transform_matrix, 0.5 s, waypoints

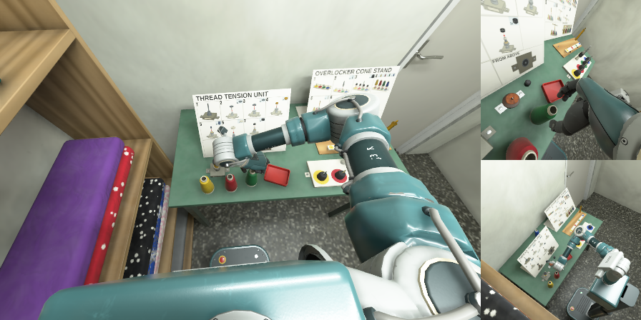R 431 -85 141, 0 0 -100, 25 -97 0, 51, tips 15 13 125, 24 80 125, 6 80 125, -10 40 66, -21 39 60. Base. Head -5 60. Camera 120 -9 757, 49 -4 -87, -9 -100 0
matrix: 0.967 0.253 0.003 0.431 0.253 -0.967 0.003 -0.085 0.004 -0.002 -1.000 0.141; gripper: 0.051; thumb: 0.015 0.013 0.125; index: 0.024 0.080 0.125; middle: 0.006 0.080 0.125; ring: -0.010 0.040 0.066; little: -0.021 0.039 0.060
base: 0.000 0.000 0.000
head: -0.087 1.049

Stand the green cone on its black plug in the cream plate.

matrix: 0.969 0.245 0.001 0.432 0.245 -0.969 -0.004 -0.086 0.000 0.005 -1.000 0.099; gripper: 0.045; thumb: 0.015 0.017 0.125; index: 0.024 0.078 0.125; middle: 0.006 0.078 0.125; ring: -0.010 0.040 0.065; little: -0.021 0.039 0.059
head: -0.086 1.047
